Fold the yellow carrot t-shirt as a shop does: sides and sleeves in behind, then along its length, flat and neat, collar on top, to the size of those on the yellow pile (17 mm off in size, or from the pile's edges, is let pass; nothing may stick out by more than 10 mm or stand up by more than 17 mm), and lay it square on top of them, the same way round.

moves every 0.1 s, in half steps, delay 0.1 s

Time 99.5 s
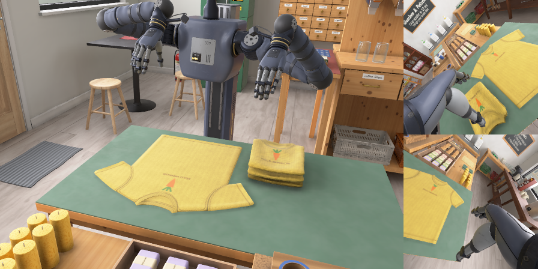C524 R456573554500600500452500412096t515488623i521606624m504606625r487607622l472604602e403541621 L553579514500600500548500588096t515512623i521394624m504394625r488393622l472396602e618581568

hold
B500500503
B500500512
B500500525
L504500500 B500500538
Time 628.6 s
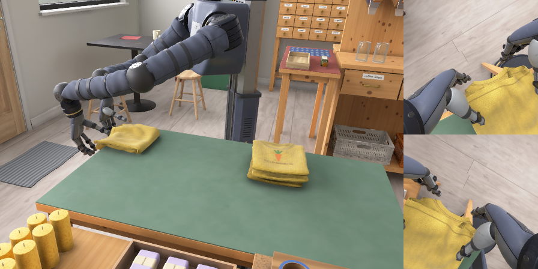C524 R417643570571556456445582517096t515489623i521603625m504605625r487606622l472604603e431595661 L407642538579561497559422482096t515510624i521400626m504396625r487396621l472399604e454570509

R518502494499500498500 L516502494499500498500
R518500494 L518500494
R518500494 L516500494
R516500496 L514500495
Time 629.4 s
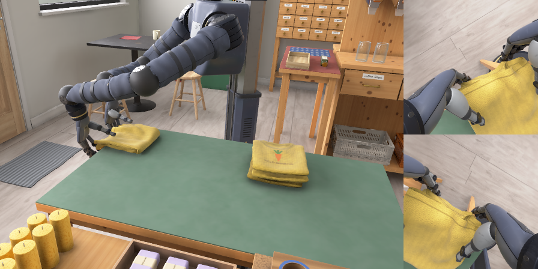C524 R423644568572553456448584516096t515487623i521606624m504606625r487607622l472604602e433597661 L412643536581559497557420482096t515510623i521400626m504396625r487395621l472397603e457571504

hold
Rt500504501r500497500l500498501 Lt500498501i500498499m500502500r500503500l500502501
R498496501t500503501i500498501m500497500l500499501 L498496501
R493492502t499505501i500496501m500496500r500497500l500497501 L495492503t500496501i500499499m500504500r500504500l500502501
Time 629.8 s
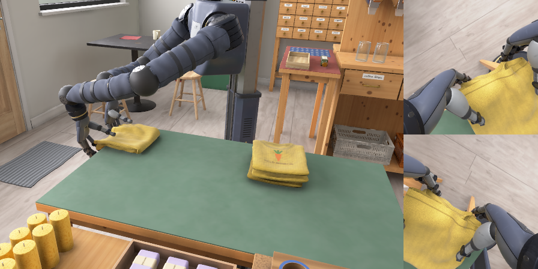C524 R423644568572553456448584516096t516489623i521606624m504606625r487605622l472602604e433597661 L412643537581559497557420482096t515510624i521401626m504397625r488397621l472398604e457571504

R491490502i500496501m500495500r500497500 L493490502t500493501i500496499m500501500r500504500l500503502
R491490502t500505502i500497501m500499500r500495500l500497502e489490503 L493492502t500485502i500501500m500503500
R491488504t500516503i500492502m500497500r500495500 L493492502t500498500i500498499m500504500r500503500l500502501
R491488504t500503500i500495500m500495500l500496502 L493490502t500499499i500501499m500505500r500505501l500504502
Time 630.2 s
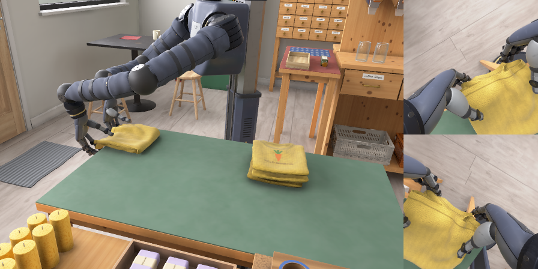C524 R421642569572553456448584516091t515495625i521601626m504602625r487600622l472600605e432596661 L411641537581559497557420482083t515499626i521402627m504400625r488401621l472402606e456570505

R491490504i500498499r500496500l500499501 L493490502i500501499m500505500
R491490504501500502500t500495498i500500499m500495500l500499501 L493490502t500498499i500503499m500505500r500506500l500504502
R488488505t500501499i500497499m500495500r500496500l500496502 L491490502t500497500i500504500m500505500
R488488505t500504500i500496500m500495500r500496500 L491490502t500495500i500505500m500505500r500504500l500504502
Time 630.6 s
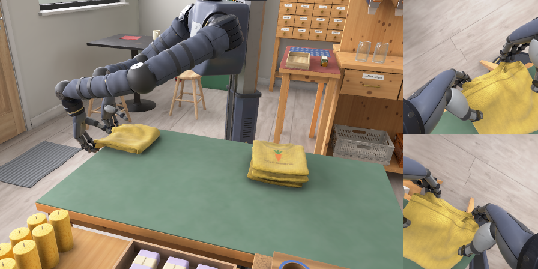C524 R419639569572554456447583516082t515498625i521596626m504595625r488595622l472597606e431595661 L409639538581559497557420482079t515499624i521405625m504407625r488408622l472406608e455569506

R489488503t500505500i500496500m500495500r500496500l500495502 L493490502t500495500i500505500m500505500r500504500
R491490502t500505500i500495500m500495500r500496500l500495502 L493490502t500495500i500505500m500505500r500505500l500505501
R491490502499500502500t500504500i500495500m500495500r500496500 L493490502t500496500i500505500m500504500r500504500
R493490502t500504500i500495500m500495500r500496500l500495501 L495492503t500496500i500505500m500505500r500505500l500502500
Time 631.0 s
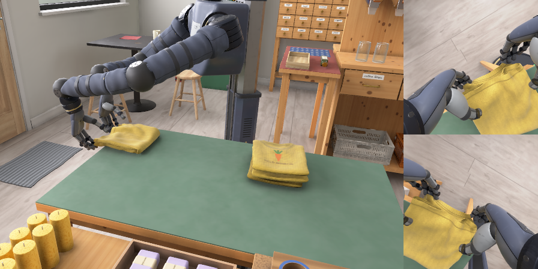C524 R417637570572554456447583516070t515504624i521589625m504589625r488590622l472590609e430593661 L407637538581559497557420482067t515493624i521411625m504413625r488413621l473414610e454568507

R493490502501500502500t500504500i500495500m500495500r500496500 L496492501t500496500i500505500m500504500l500499499
R495490503t500504500i500495500m500495500r500496500l500497499 L496492501t500496500i500505500m500505500r500505500
R496490501t500504500i500495500m500495500r500496500l500497499 L496492501t500496500i500505500l499497498
R496490501t500504500i500495500m499495500r500495500l500496500 L498492501t500494500r500505500l499503498
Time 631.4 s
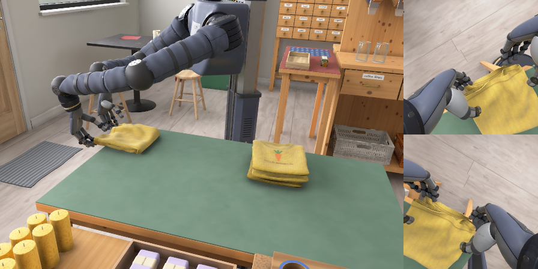C524 R415635571571556456446582517059t515508624i521583625m505582625r488585622l472584609e429592662 L406635538581559497557420482056t515489624i521417625m504419625r488418622l474417611e453568508

R496490501t500504500i500495500m499496500r500495500l500496500 L498492501t501482498i500509499m500505499r500505500l499504498
R498492501499500502500t500504500m500497500r500495500 L498492501t500498500i500501500m500501500l499499498
Rt500504500 Lt501488498i500508499m500506499r500505500l500504499
Rt500505500i500497500m500498500r500493500l500495500 Lt500507501i500499501m500501501r500499500l500499500
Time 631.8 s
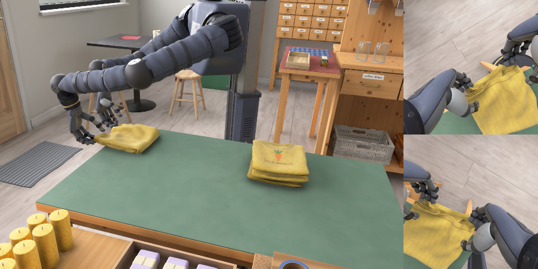C524 R415633571570556456445582517050t515513624i521578625m504578625r488579622l472580609e428592662 L406634539581559497557420482040t515477624i521424625m504422625r488423622l473420609e453567508

Rt501512498i500493499m500496499r500493500l500494500 Ll500501500
Rt500501500i501500500m500501500r500501500l500501500 Ll500498500
Ri500503500m500502500 Lm500499500
hold
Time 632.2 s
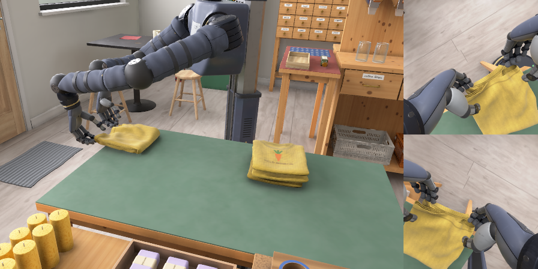C524 R415633571570556456445582517038t515521624i521573625m504575625r488573622l472576609e428592662 L406633539581559497557420482045t515483625i521423626m504423626r488423622l472421609e453567508

hold
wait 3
R494500500501500498500t500499500r500501500l500501500 L498500501r500499500
R487500501499500496500t500498500i500501500m500501500r500502500l500502500 L493500502499500502500l500499500
R485502500498500493500 L491502502501500504500
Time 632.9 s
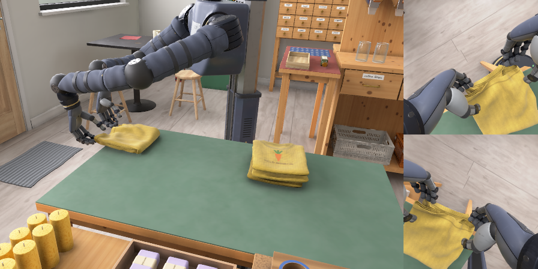C524 R414633571571556456446582517046t515516624i521577625m504578625r488578622l472580609e428591662 L406633539581559497557420482047t515484625i521423626m504423626r488422622l473420609e453567508

R487504501498500493500i500502500m500502500 L493504502t500501500i500499500m500499500r500499500
R489504501498500493500m500501500 L496504501501500502500
R491506502498500493500t500498500i500502500m500502500r500502500l500502500 L496504501501500502500t500502500i500498500m500498500r500498500l500498500
R491512504498500491500 L496508501
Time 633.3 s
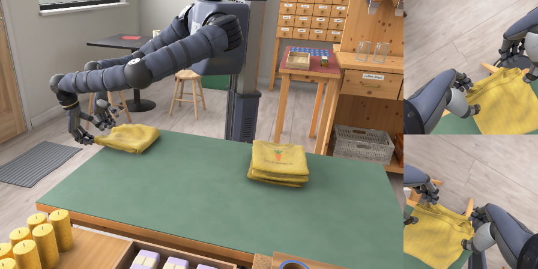C524 R412634571573552456449585516049t515515624i521579625m504579625r488579622l472581609e428591660 L404634539580560497559421481047t515484625i521422626m504422626r488421622l473419609e452567509

R491518504497500489500t500497500i500503500m500503500r500503500l500503500 L498512501t500503500i500497500m500497500r500497500l500497500
R493522502495500486500 L498514501
R496524501494500484500t500497500i500503500m500502500r500503500l500502500 L499516502t500503500i500497500m500498500r500498500l500498500
R498520499495500486500 L502514501
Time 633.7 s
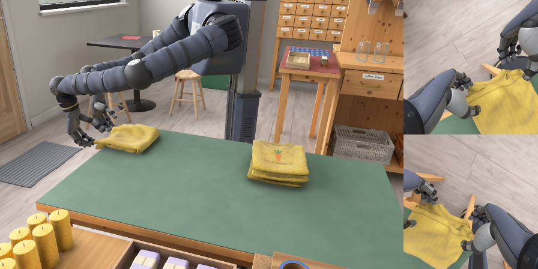C524 R410637572578544454457589513055t515512624i521582625m504582625r488582622l472585609e428592658 L403636539579561497560422481053t515487625i521419626m504419626r488418622l472416609e452568510

R500516500498500491500t500498500i500502500m500502500r500502500l501502500 L502510499t500502500m500498500r500498500l500498500
R504512499500500494500 L502508499l500499500
R506510500498500493500t501498500i500502500m500502500r500502500l500502500 L504508499498500499500t500502500i500498500m500498500r500498500l500498500
R507508498498502493500i500501500l500501500 L507508498499500498500l500499500
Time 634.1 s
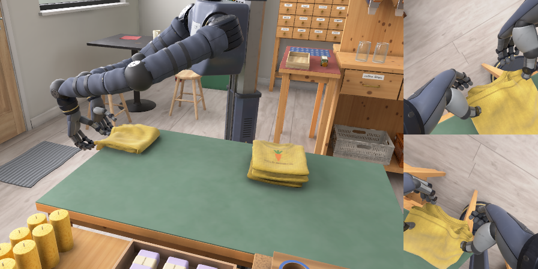C524 R410640572581537454464593511059t514510624i521584625m504584625r488584622l472587609e429593656 L403639539579561497560422481057t515489625i521418626m504417626r488417621l472414609e452569511

R507508498497502495500 L509506498
R504504499499500498500
hold
hold
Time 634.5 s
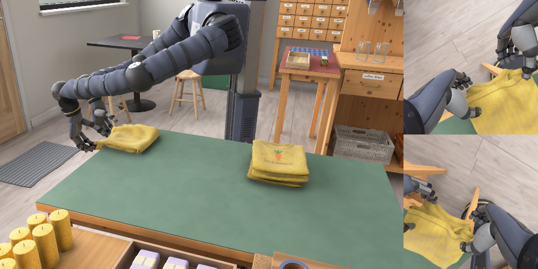C524 R411642571582532452469594510061t515509624i521585625m504585625r488586622l472588609e430594655 L405640539580560497559421482060t515491625i521416626m504416625r488416621l472413609e453570511

hold
hold
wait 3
R498506499499500496500t500497500i500503500m500504500r500503500l500503500
R494510498496500491500t500496500i500504500r500504500l500501500
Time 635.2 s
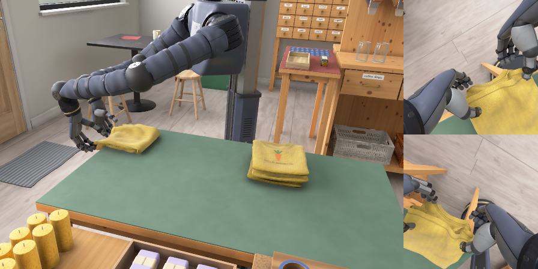C524 R411642571582532453468594510061t515509624i521585625m504585625r488586622l473588609e430594655 L405640539580560497559421482060t515491625i521416626m504416625r488415621l472413609e453570511

R494508498497500489500t500494500i500506500m500506500r500505500l500503499
R496508499497500489500t500496500i500503500m500503500l500503499
R498506499496500491500t500495500i500505500m500505500r500505500l500505498
R499504498496500491500t500496500
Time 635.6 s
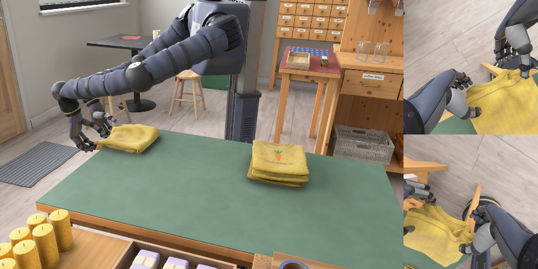C524 R410643571584526452475596508071t515504625i521590625m504590625r487591622l472591609e430594652 L405640539580560497559421482060t515491625i521416626m504416625r488415621l472413609e453570511

R502502499l500503499
R507502498501500498500l500501500
R513500497l500501500
R518500494
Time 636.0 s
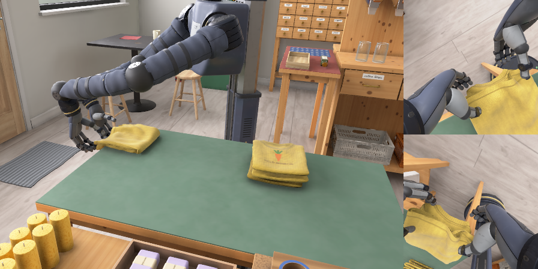C524 R411644571585520452480598506080t515499624i521594625m504594625r487595622l472596607e430594650 L405640539580560497559421482060t515491625i521416626m504416625r488415621l472413609e453570511

R520500495
R522500494
R522500494
R520500495
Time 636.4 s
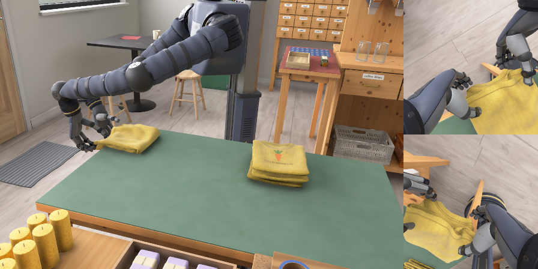C524 R415644569585520452480598506080t515499624i521594625m504594625r487595622l472595607e431596651 L405640539580560497559421482060t515491625i521416626m504416625r488415621l472413609e453570511

R516500496
R511500497t500504500i500497500m500497500r500497500l500498501
R505496497t500508501i500495501
R502494499501500502500t500502500i500497500m500497500r500498500l500497501
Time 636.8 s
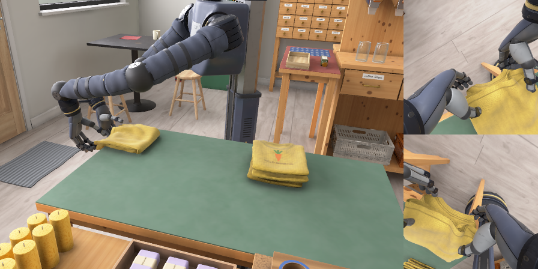C524 R418644568585520452480598506080t515499624i521594625m504594625r487595622l472595607e433597653 L405640539580560497559421482060t515491625i521416626m504416625r488415621l472413609e453570511

R502490499501500504500t500503500i500496500m500496500r500496500l500496501
R502488501m500495500l500497501
R500486500501500502500t500503500i500496500m500495500r500496500l500496501
R500486500501500502500t500503500i500495500m500495500r500496500l500494501
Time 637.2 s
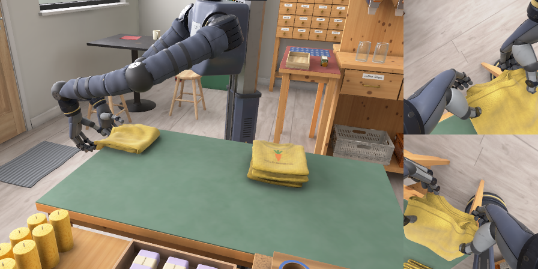C524 R419643568585522452478597507068t515505625i521588625m504588625r487589622l472590609e433597654 L405640539580560497559421482060t515491625i521416626m504416625r488415621l472413609e453570511

R500490500501500504500t500503500m500495500r500496500
R500490500500500506500t500507500i500495500m500495500r500496500l500496500
R500490500502500507500t500503500i500495500m500495500r500495500l500496500
R500492500502500507500t500506500i500495500m500495500r500495500
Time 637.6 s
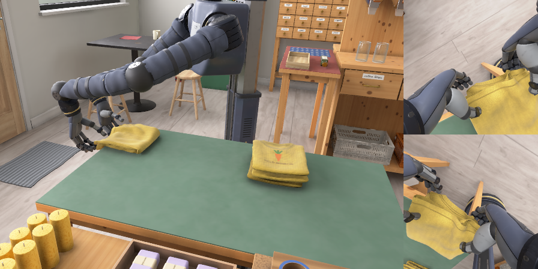C524 R419640568584526452475596508058t515509625i521583625m504582625r488585622l472584610e432597655 L405640539580560497559421482060t515491625i521416626m504416625r488415621l472413609e453570511

R500492500502500507500t500503500i500495500m500495500r500495500l500496500
R502492501502500507500t500507500i500495500m500495500r500495500l500496500
R502492501502500507500t500504500i500495500m500495500r500495500
R500494500501500504500t500504500i500496500r500495500l500496500
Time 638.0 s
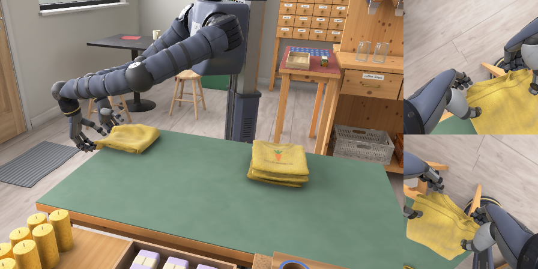C524 R419639568583530453470595509048t515514625i521577626m504576625r488579622l472579610e432596656 L405640539580560497559421482060t515491625i521416626m504416625r488415621l472413609e453570511

R500496500501500502500i500499500m500499500r500495500l500496500e495492505
Rt500510498i500495499m500498499r500493500l500493500
Rt500503500i500499500m500499500r500499500l500500499
Rt500506499i500496500m500498500r500495500l500496500
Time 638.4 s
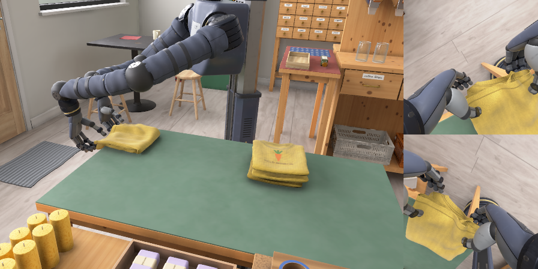C524 R419638568582534453467594511037t515521624i521572625m504572625r488571622l472573610e431595657 L405640539580560497559421482060t515491625i521416626m504416625r488415621l472413609e453570511

Rt500498500i500502500m500501500r500503499l500503500
Rt500498500m500501500
Ri500502500r500504500
hold
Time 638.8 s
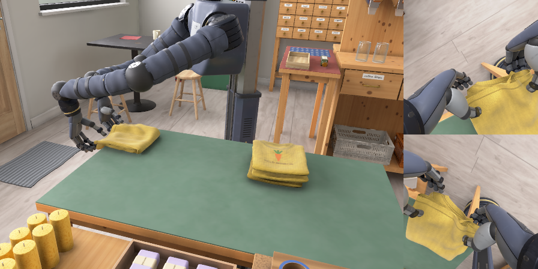C524 R419638568582533453468594511033t515524624i521571625m504572625r488570622l472573609e431595657 L405640539580560497559421482060t515491625i521416626m504416625r488415621l472413609e453570511

hold
R500492500t500502500r500495500l500496500
R500484500t500507499i500497500m500499500r500494500l500495500
R500482500t500504500i500498500
R500486500t501511498i500494499m500497500l500497500
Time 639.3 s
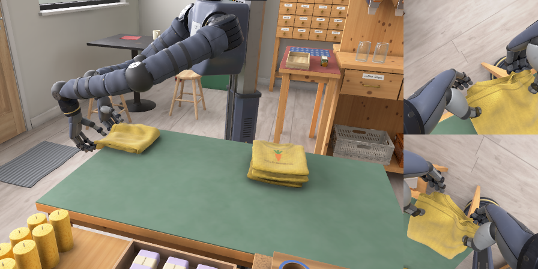C524 R419636568582533453468594511033t515524624i521572625m504572625r488569622l472571609e431595657 L405640539580560497559421482060t515491625i521416626m504416625r488415621l472413609e453570511

R500490500t500500501i500499500m500500501r500499500
R502494501t501508498i500494499m500497500r500498500l500498500
R504498499t499497501i500499500m500497500r500499500l501500500
R504500499t500504499i500498500m500498499r500498500l500498500
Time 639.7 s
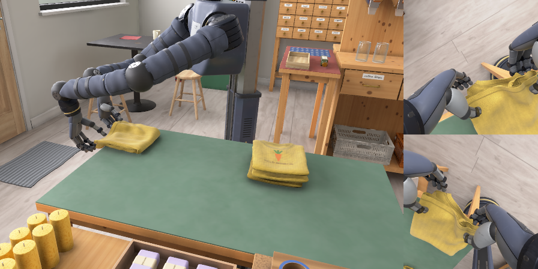C524 R419634568582533453468594511024t516530624i521568625m504570625r488567622l472568609e430594658 L405640539580560497559421482060t515491625i521416626m504416625r488415621l472413609e453570511

R505502497t501513496i500493498m500496498r500498500l500497500
R505504497t500500501i500497501m500496501r500497500
R504504499t499496502m500497501
R502504501t499495503i500499501m500497501r500497500l500497500
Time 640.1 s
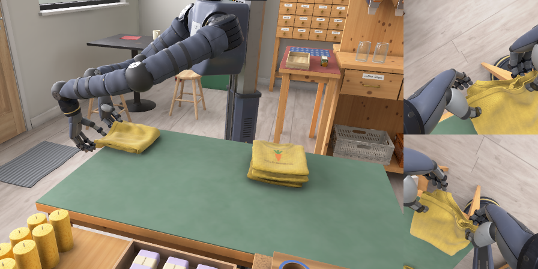C524 R420634568582533453468594511011t516538621i521562624m504566624r488564622l472566609e431595658 L405640539580560497559421482060t515491625i521416626m504416625r488415621l472413609e453570511

R499504502t500502499i500497499r500495500l500495500
R498504501t501516495i500491497m500495498r500495500l500495500
R498504499t503527489i499485495m500492497r500496500l500496500
R498504499t504529485i499484493m500491496
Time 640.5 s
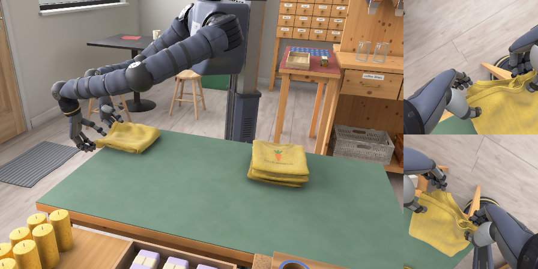C524 R420635568582533453468594511008t515538623i521559624m504562625r488559622l472561609e431595658 L405640539580560497559421482060t515491625i521416626m504416625r488415621l472413609e453570511

R498504501i499484494
R499504502t504525487r500499500l500499500
R500502500t504525487m501493498r500498500l500499500
Rt504526487i500482493l501498500
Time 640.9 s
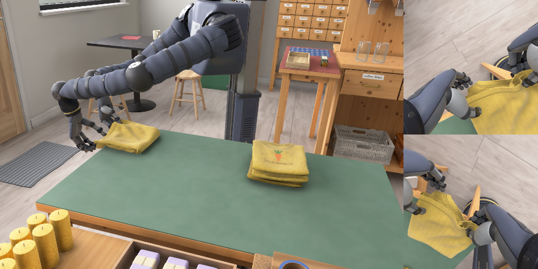C524 R419636568582533453468594511001t515543621i520559624m504559623r488557622l472559609e431595657 L405640539580560497559421482060t515491625i521416626m504416625r488415621l472413609e453570511

Rm501492498r500498500
R500500500i500481493m500492497r500498500l500498500
Rt504527485i500480492m500491496l500498500
Rt504528485
Rr500499500
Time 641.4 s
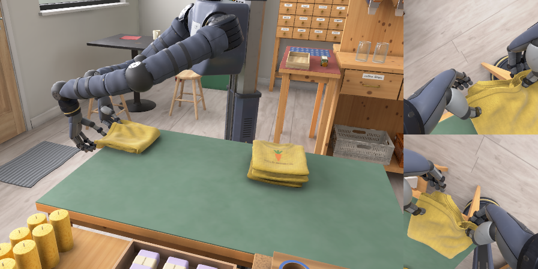C524 R419636568582533453468594511001t516542622i521558625m504558624r488554622l472556609e431595657 L405640539580560497559421482060t515491625i521416626m504416625r488415621l472413609e453570511

R500500500l500499500
Rm501491496r500499500
Rt504527485
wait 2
R502494501499500502500
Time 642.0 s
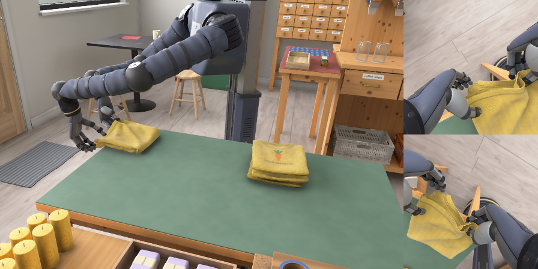C524 R419636568582533453468594511000t515544622i526556625m504558624r488552622l472554609e431595657 L405640539580560497559421482060t515491625i521416626m504416625r488415621l472413609e453570511

R502488501501500504500
R502484501
R502484499501500502500
R502484499501500504500
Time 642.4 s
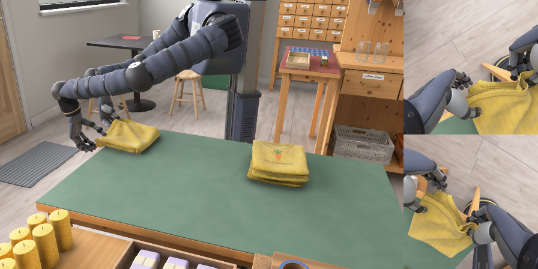C524 R420634568581535453466593511000t515544622i526556625m504558624r488552622l472554609e430595658 L405640539580560497559421482060t515491625i521416626m504416625r488415621l472413609e453570511

R502484501501500504500
R502484501
R502484501501500502500
R502484499501500504500
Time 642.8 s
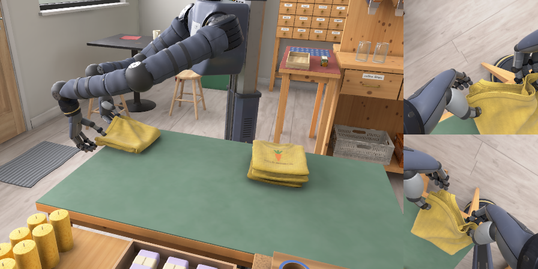C524 R420632568580538453463592512000t515544622i526556625m504558624r488552622l472554609e430594659 L405640539580560497559421482060t515491625i521416626m504416625r488415621l472413609e453570511

R502486499
hold
hold
hold
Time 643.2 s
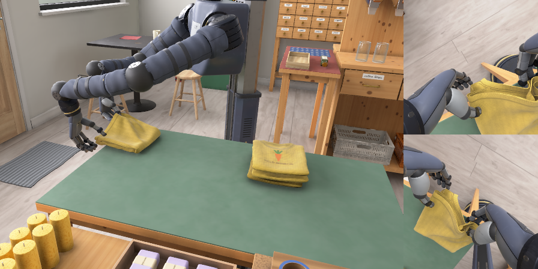C524 R420629567579540453461591512000t515544622i526556625m504558624r488552622l472554609e429593659 L405640539580560497559421482060t515491625i521416626m504416625r488415621l472413609e453570511

hold
L499502504502498501500t500501500i500499500m500499500r500499500l500499500
L498504508504494499500t500502500i500498500m500498500r500498500
L497506510504494499500m500498500r500498500l500499500
L500504508504494499500t500502500i500498500m500497500r500498500l501499500
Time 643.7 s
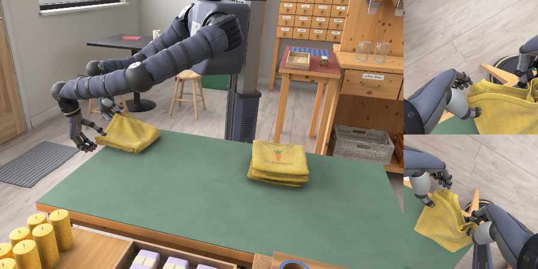C524 R420629567579539453462592512000t515544622i526556625m504558624r488552622l472554609e429593659 L405641540580560498559421481061t515491625i521415626m504416625r488415621l472412609e453570511

L500502506506494502500m500498500r500498500
L501502502506494502500l500499500
L502502501502496499500
L504500499499498496500
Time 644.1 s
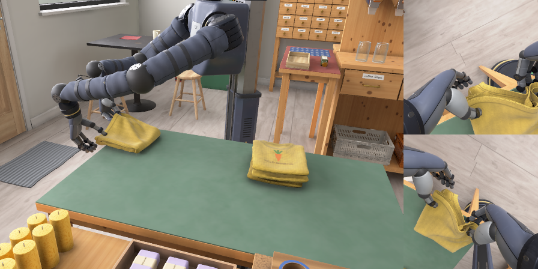C524 R420629567579539453462592512000t515544622i526556625m504558624r488552622l472554609e429593659 L405642541580560505560422481065t515493625i521413626m504413625r487412622l473411609e453571511

L508498500500498494500
L511498499500498494500e499494498
L514500495498500493500
L514500495497500495500
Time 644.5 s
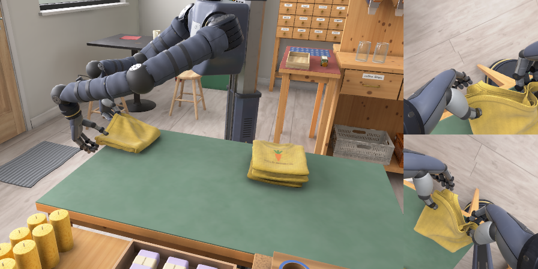C524 R420629567579539453462592512000t515544622i526556625m504558624r488552622l472554609e429593659 L406641541582557506557420482066t515493625i521413626m504413625r487412621l472410609e453571511

L513500497500500494500
L511498497500498494500m500501500r500501500
L511498497499498496500t500496500
L511498497499500496500t500499500i500501500l500501500
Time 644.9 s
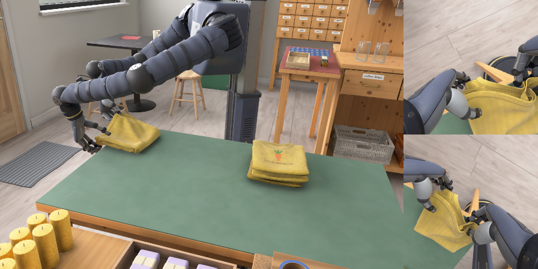C524 R420629567579539453462592512000t515544622i526556625m504558624r488552622l472554609e429593659 L409641540584554506554417483066t515493625i521413626m504413625r487412621l472410609e453571510

L511498497499500496500t500496500m500502500r500501500
L509498496499500496500t500491500i500504500m500504500r500501500l500501500
L507496498497500495500t500500499i500499500m500501500r500504500l500503500
L504496499t500494499i500503499m500503499r500507500l500506500
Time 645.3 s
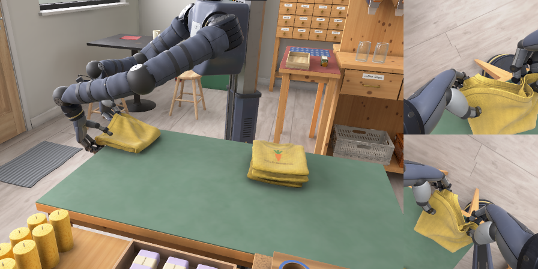C524 R420629567579539453462592512000t515544622i526556625m504558624r488552622l472554609e429593659 L411641540586551506551415484059t515488625i521415626m504415625r488413621l472412609e454571509

L502494501499500498500t500503500m500501500r500502500l500502500
L501494498t500499500i500502500m500504500r500502500l500502500
L500494500t500499500i500501500m500501500r500504500l500504500
L500494500t500491499i500504500m500502500
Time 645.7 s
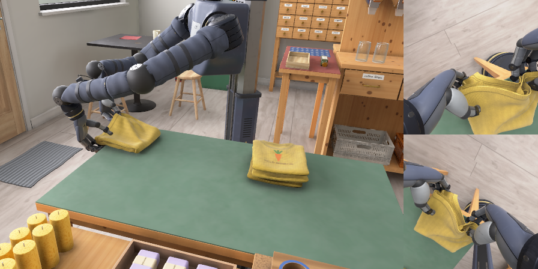C524 R420629567579539453462592512000t515544622i526556625m504558624r488552622l472554609e429593659 L412640539587549505549414485055t515487624i521417625m504418625r488418622l472416609e454571509

L498492499t500498500i500505500m500504500l500502500
L498490501t500496500i500503500m500502500r500503500l500503500
L498490501t501486498i500508499m500505499r500504500l500504500
L498490501t500497500i500505500m500505500r500504500l500504500
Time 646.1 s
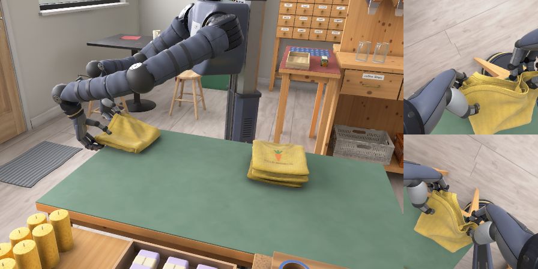C524 R420629567579539453462592512000t515544622i526556625m504558624r488552622l472554609e429593659 L412638539587549505549414485046t515482624i521421625m504421625r488422622l472420609e454570509

L498490501i500504500r500503500l500503500
L498490501t499503501i500499501m500499501r500504500l500504500
L498494501t500493499i500503500m500500499
Lt500499500i500501500m500501500r500504500l500504500
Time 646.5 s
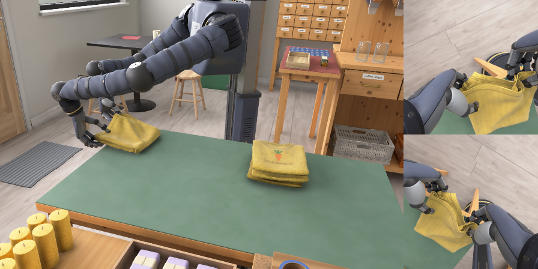C524 R420629567579539453462592512000t515544622i526556625m504558624r488552622l472554609e429593659 L411636540587549505549414485037t515478624i521426625m504426625r488427622l472426609e453569509

Lt500503501m500503500r500498500l500498500
Lt500505501
hold
hold
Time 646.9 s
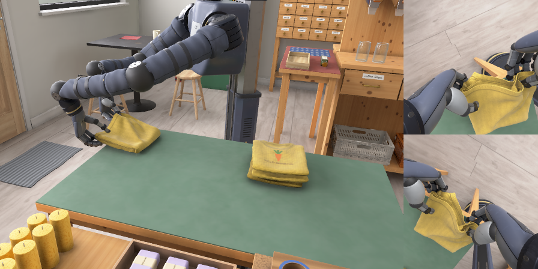C524 R420629567579539453462592512000t515544622i526556625m504558624r488552622l472554609e429593659 L411636540587549505549414485035t515478625i521427625m504427625r488428622l472426609e453569509

hold
L502496499t500497500i500501500r500506500l500506500
L502494499t501491499i500504500m500502500
L502494499t500496499i500502500m500501500
L502496501t501488497i500507499m500504499r500503500l500502500
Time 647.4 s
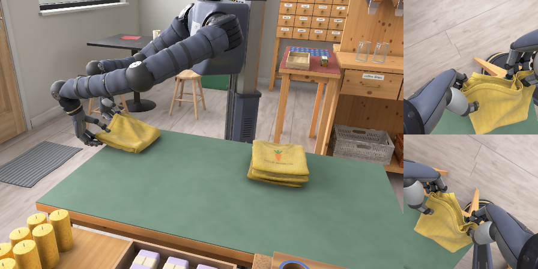C524 R420629567579539453462592512000t515544622i526556625m504558624r488552622l472554609e429593659 L411635540587549505549414485032t515475624i521429625m504428625r488431622l472430609e453569508

Lt499503500i500501500m500502500r500498500l500497500
Lr500497500
Lt499504502i500501501m500502501r499500500l500501500
Lt500496500i500503500m500501500r500505500l500505500
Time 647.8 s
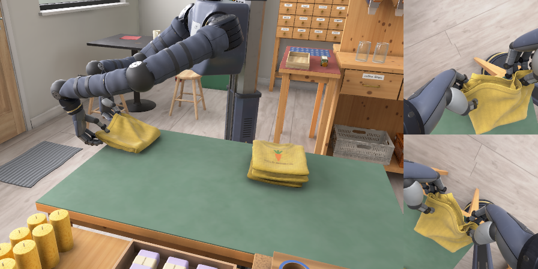C524 R420629567579539453462592512000t515544622i526556625m504558624r488552622l472554609e429593659 L411635540587549505549414485027t515473623i521432625m504431625r488431622l472429609e454569508

Lt500499500i500502500m500502500r500502500l500502500
hold
Lt500499500i500503500m500504500r500502500l501502500
L498502499t501496499i500503499m500501499r500505500l501505500
